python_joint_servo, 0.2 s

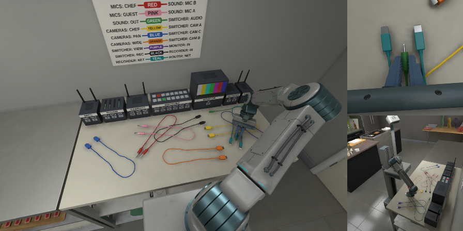R joints 65 59 36 89 -32 69 -159, 414 -320 21, -34 25 -91, 61 79 -1, 11. Torso joints 588. Base. Camera 1 134 738, 66 -13 -74, -20 -98 0
arm.servo_j([1.126, 1.035, 0.623, 1.556, -0.567, 1.213, -2.783])
arm.gripper.move(0.011)
torso.move(0.588)
base.move(0.000, 0.000, 0.000)

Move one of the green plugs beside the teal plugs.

arm.servo_j([1.127, 1.034, 0.623, 1.556, -0.566, 1.213, -2.783])
arm.gripper.move(0.023)
